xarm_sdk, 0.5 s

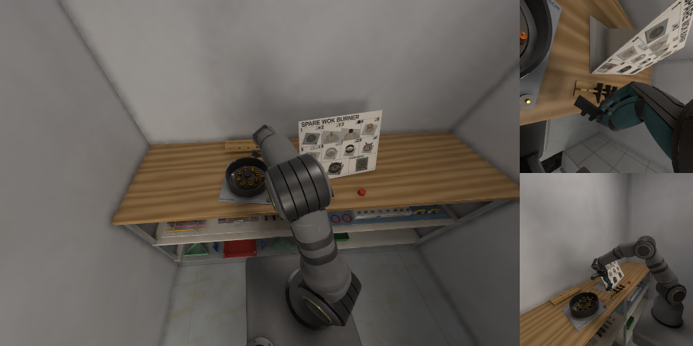R 427 9 154, -53 -11 -84, 55 -79 -25, 0, tips 12 33 104, 20 45 105, 5 46 105. Base. Camera 17 154 693, 65 -5 -76, -7 -100 0
arm.set_servo_cartesian([427.0, 8.9, 154.4, -163.4, 28.8, 43.1])
arm.set_gripper_position(0)
arm.move_thumb(12.2, 33.4, 103.6)
arm.move_index(20.4, 45.1, 104.8)
arm.move_middle(5.2, 45.8, 104.5)
base.move(0.0, 0.0, 0.0)

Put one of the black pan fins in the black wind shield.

arm.set_servo_cartesian([422.8, 45.1, 148.8, -130.2, 23.6, 89.5])
arm.move_thumb(13.8, 51.4, 95.6)
arm.move_index(17.7, 35.1, 100.2)
arm.move_middle(4.5, 37.0, 99.6)
base.move(-0.1, 0.2, 0.0)
